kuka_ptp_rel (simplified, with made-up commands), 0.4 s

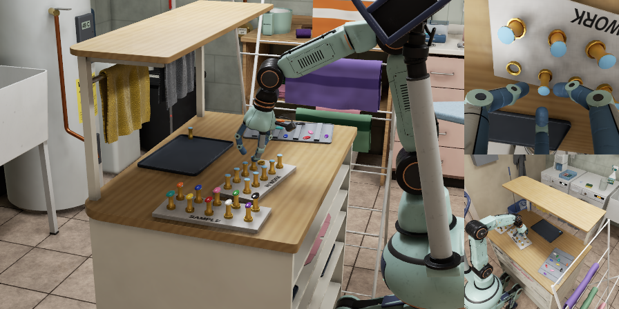R joints -5 -5 110 -8 50 -54, 440 10 916, 22 -7 -97, 45 89 3, 35, tips 0 -27 146, 22 13 146, -21 12 146. Torso joints 82. Base. Camera -60 1735 1600, 29 -89 -36, -95 -31 0

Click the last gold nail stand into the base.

PTP_REL {A1 6.20, A2 3.61, A3 -6.38, A4 2.27, A5 -3.65, A6 -7.04}
GRIP(37.7)
SET_thumb({thumb_x 0.0, thumb_y -0.1, thumb_z 1.1})
SET_index({index_x -0.7, index_y -0.2, index_z 1.0})
